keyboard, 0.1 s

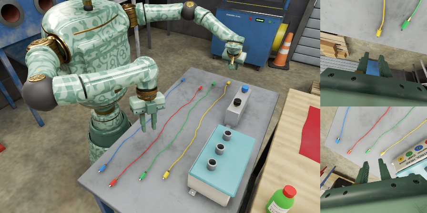R -51 551 509, 0 97 -24, 92 9 38, 27. L 397 620 1020, 27 87 42, -84 0 55, 27. Base. Camera 747, -1 67 75, 100 2 0

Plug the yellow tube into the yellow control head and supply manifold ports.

R> d6 f11 s6 k1 e4 L> f6
